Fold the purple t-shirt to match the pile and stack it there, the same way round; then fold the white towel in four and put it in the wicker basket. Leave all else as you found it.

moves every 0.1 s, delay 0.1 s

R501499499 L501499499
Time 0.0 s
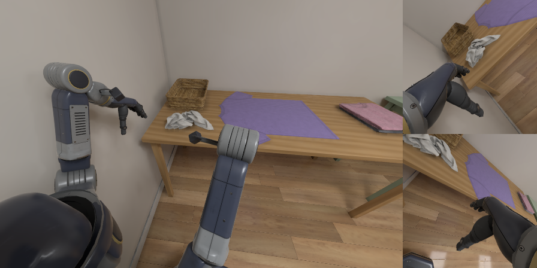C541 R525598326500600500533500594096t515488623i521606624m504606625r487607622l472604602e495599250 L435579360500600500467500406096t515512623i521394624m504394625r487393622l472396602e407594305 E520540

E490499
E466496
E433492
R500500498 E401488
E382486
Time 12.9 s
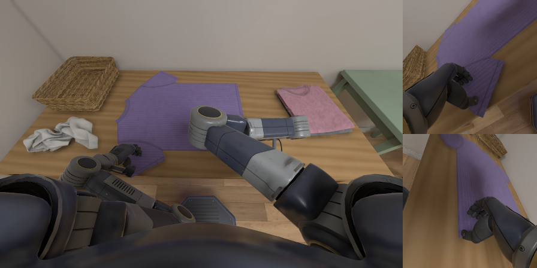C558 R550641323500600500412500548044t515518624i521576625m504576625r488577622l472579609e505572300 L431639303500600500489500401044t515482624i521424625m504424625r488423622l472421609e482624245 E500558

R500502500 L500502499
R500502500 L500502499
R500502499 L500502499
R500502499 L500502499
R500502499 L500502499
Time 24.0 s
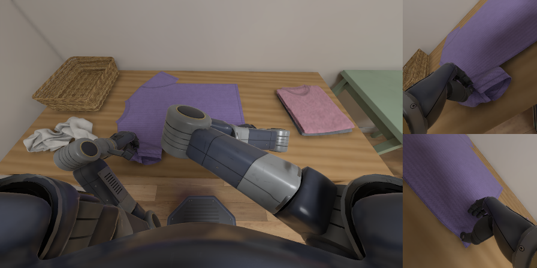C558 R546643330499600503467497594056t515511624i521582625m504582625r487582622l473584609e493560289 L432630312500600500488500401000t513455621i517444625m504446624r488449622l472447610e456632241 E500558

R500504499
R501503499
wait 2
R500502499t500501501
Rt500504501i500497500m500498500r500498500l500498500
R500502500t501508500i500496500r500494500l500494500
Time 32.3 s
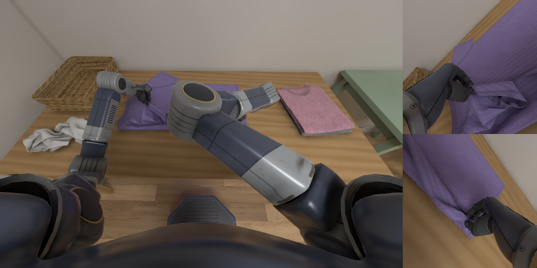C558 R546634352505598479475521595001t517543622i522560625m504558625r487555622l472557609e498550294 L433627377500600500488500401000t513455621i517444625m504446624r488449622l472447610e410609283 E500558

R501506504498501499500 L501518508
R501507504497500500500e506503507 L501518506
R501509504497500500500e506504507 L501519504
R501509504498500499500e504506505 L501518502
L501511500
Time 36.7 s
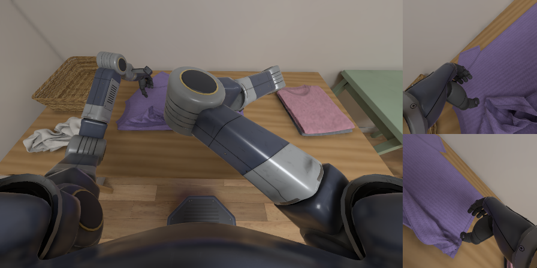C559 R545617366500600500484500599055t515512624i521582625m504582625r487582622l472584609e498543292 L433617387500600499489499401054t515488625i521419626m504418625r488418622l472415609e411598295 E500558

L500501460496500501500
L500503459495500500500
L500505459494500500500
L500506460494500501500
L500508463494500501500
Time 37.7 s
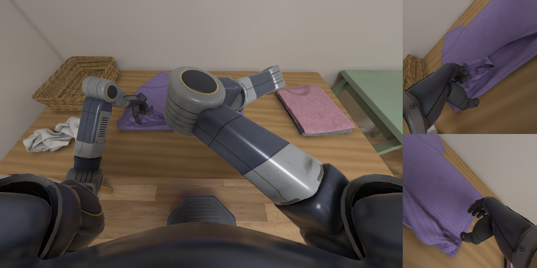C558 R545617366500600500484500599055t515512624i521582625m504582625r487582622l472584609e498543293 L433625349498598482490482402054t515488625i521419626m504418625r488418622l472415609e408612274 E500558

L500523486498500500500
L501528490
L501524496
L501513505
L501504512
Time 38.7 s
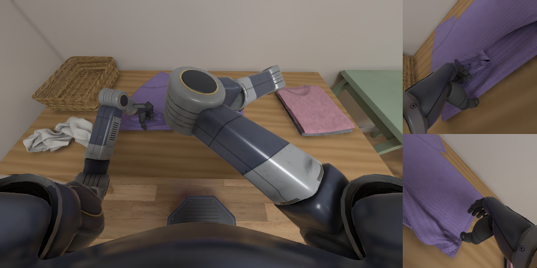C558 R545617366500600500484500599055t515512624i521582625m504582625r487582622l472584609e498543293 L433638354498598479490479403054t515488625i521419626m504418625r488418622l472415609e412617271 E500558

L502500524
L502499525
L502499524
L502499524
L502499524
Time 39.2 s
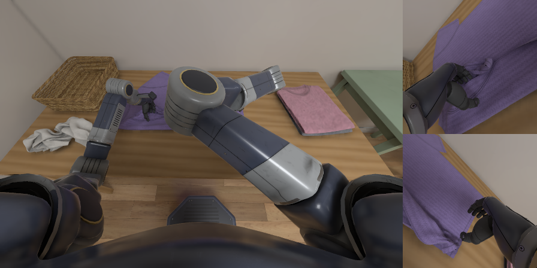C558 R545617366500600500484500599055t515512624i521582625m504582625r487582622l472584609e498543293 L434639368498598479490479403054t515488625i521419626m504418625r488418622l472415609e411610282 E500558

L502499524
L502499524
L502499524
L502499524
L502499524
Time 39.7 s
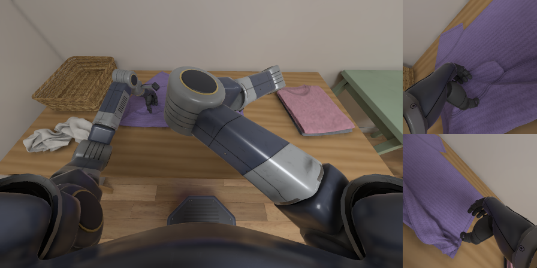C558 R545617366500600500484500599055t515512624i521582625m504582625r487582622l472584609e498543293 L434639382498598479490479403054t515488625i521419626m504418625r488418622l472415609e413603293 E500558

L502499524
L502499523
L501499521i499499500
L501498519
L502496518
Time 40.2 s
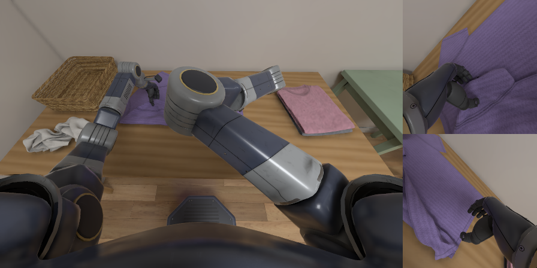C559 R545617366500600500484500599055t515512624i521582625m504582625r487582622l472584609e498543292 L435639395498598479490479403055t515488625i521418626m504418625r488418622l472415609e419594303 E500558

L501491518
L501485515i501500500
L501480512
L501477507
L501476502
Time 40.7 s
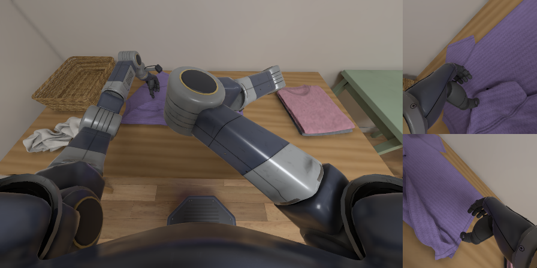C559 R545617366500600500484500599055t515512624i521582625m504582625r487582622l472584609e498543292 L435632404498598479490479403055t515488625i521418626m504418625r488418622l472415609e425584311 E500558

L501476499
L500474498e497487503
L500472498e496484504
L500470498
L501476498
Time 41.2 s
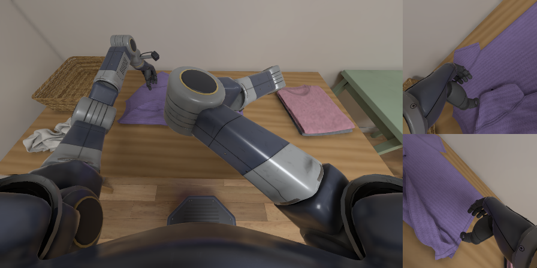C559 R545617366500600500484500599055t515512624i521582625m504582625r487582622l472584609e498543292 L435618404498598480490480403055t515488625i521418626m504418625r488418622l472415609e424577313 E500558

L502488499
hold
L501499498
hold
hold
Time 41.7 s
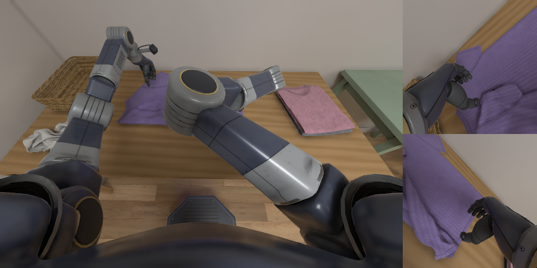C559 R545617366500600500484500599055t515512624i521582625m504582625r487582622l472584609e498543292 L435613404498598480490480403055t515488625i521418626m504418625r488418622l472415609e423574313 E500558

L500502495501504500500t500502500i500499500m500498500r500498500l500499500
L500504491501508499500t500503500i500497500m500497500r500497500l500497500
L499504488502509499500r500497500
L498504487502510499500t501504500i500496500m500496500r500496500l500497500
L498506487502511499500
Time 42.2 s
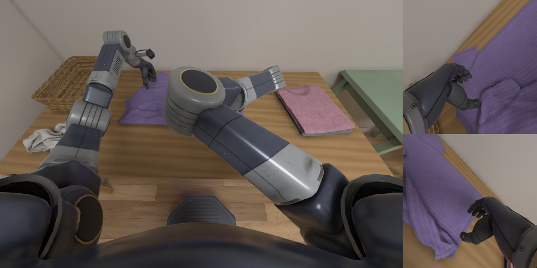C559 R545617366500600500484500599055t515512624i521582625m504582625r487582622l472584609e498543292 L434615400497598482479482404060t514490625i521415626m504416625r488415622l472412609e420578311 E500558

L498506486502512498500t500504500i500497500m500496500r500497500l500498499
L498507485502513498500t500503500i500498500r500498500l501498499
L498507485503514498500t500504500i500496500m500496500r500496500l500496499
L499508485503515498500l500497499
L498508484503516498500t500504500i500496500m500496500r500496500l500497499
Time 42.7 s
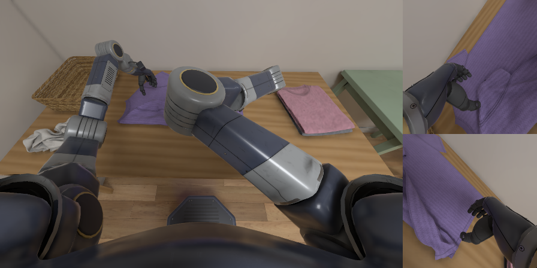C559 R545617366500600500484500599055t515512624i521582625m504582625r487582622l472584609e498543292 L433619394496599488455488411071t515496625i522410626m504410625r488410622l472407608e415587305 E500558

L498509484503516498500t500504500i499497500m500497500r500497500l500497499
L498509484503516498500t500505500i499496500m500496500r500496500l500497499
L498509484502516498500t500504500i500496500m500496500r500496500l500497499
L499509484502517498500t500504500i500495500m500495500r500495500l500497498
L498510484503517498500t500504500r500496500l500497498
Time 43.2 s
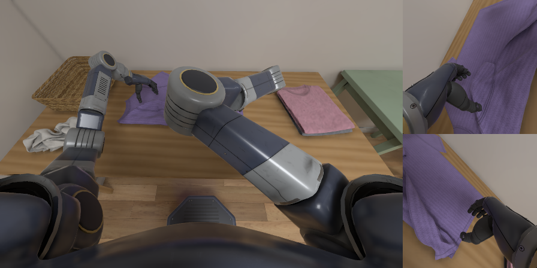C559 R545617366500600500484500599055t515512624i521582625m504582625r487582622l472584609e498543293 L432625386497600494430494429084t515503625i521404626m504404625r488404622l472403606e412593299 E500558

L498510484503517498500t500505500i500496500m500496500r500495500l500495498
L498510485503517498500
L498510485502517498500i500498500m500497500
L498511485501517499500
L499510485501516499500t500501500i500499500m500498500r500499500l499497499e497498500
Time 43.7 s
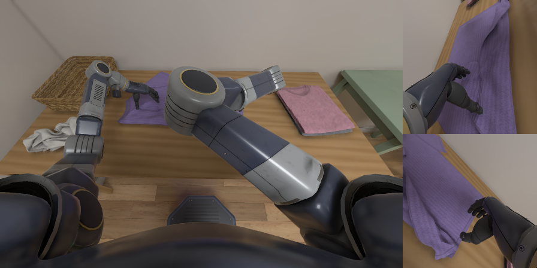C558 R545617366500600500484500599055t515512624i521582625m504582625r487582622l472584609e498543293 L430631378500600500411500455095t515508624i521398626m504399625r487398622l473400605e410597295 E500558

L499510485500516500500
L498509486500515500500t500501500r500498500l500498499
L499509489500514499500t500501500i500499500
L500509491500513499500m501499500
L501508494500511500500
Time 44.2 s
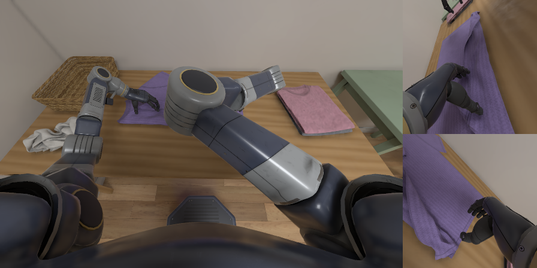C558 R545617366500600500484500599055t515512624i521582625m504582625r487582622l472584609e498543293 L429637371502600501401502483096t515509624i521397625m504397625r487396622l472397603e410596295 E500558

L501507497500508500500m500499500
L501506498500504500500
L500505499
L500505499
L501504499
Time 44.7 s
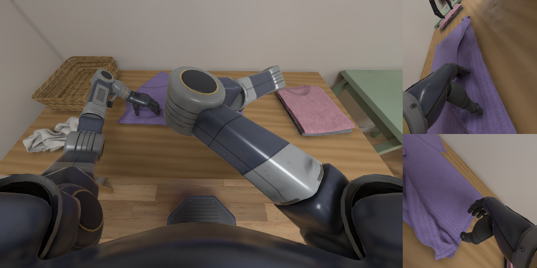C559 R545617366500600500484500599055t515512624i521582625m504582625r487582622l472584609e498543293 L429641370502600500400502493096t515510624i521398625m504396626r487396622l472398603e411595297 E500558

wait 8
L501499498
hold
hold
hold
L501499497
L501499494
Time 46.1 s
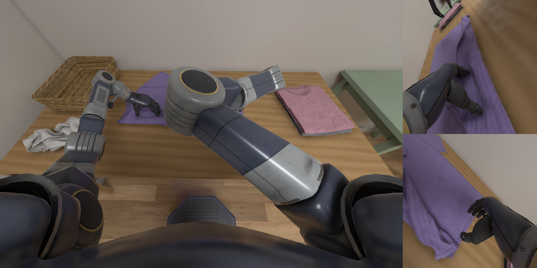C559 R545617366500600500484500599055t515512624i521582625m504582625r487582622l472584609e498543293 L429642370502600501400502493096t515510624i521398626m504396626r487396622l472398603e411596297 E500558

L501499492
L501499491
L501499490
L501499490
L501499490
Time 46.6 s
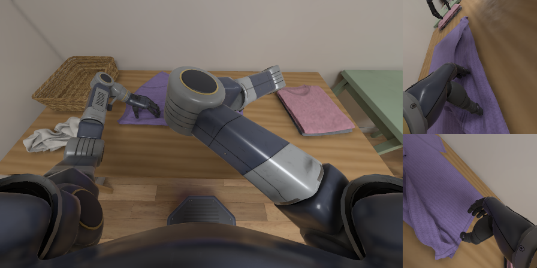C558 R545617366500600500484500599055t515512624i521582625m504582625r487582622l472584609e498543293 L429642367502600501400502492096t515510624i521398626m504396626r487396622l472398603e410599293 E500558

L501499489
L501499490
L501499491499500501500
L501500492
L501500493
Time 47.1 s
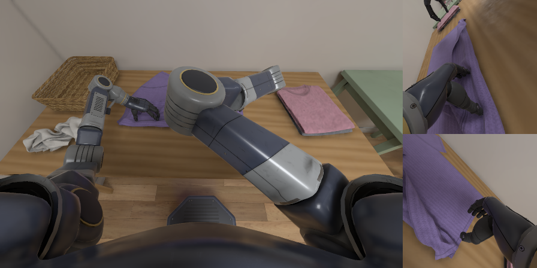C558 R545617366500600500484500599055t515512624i521582625m504582625r487582622l472584609e498543293 L429642362502600500400502492096t515510624i521398625m504396626r487396622l472398603e409603289 E500558

L501499496
hold
hold
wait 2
L501499497
L500499494
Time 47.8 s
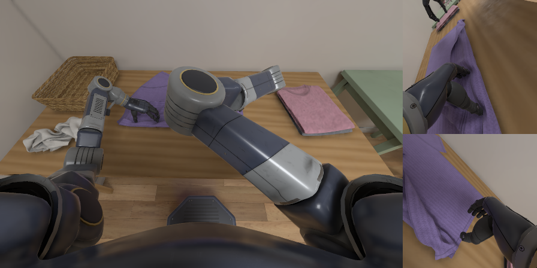C558 R545617366500600500484500599055t515512624i521582625m504582625r487582622l472584609e498543293 L429642360501600500400501492096t515510624i521398625m504396625r487396622l472398603e409603288 E500558

L500499492
L501499492
L501499492
L500499491e496502493
L500499490501501499500
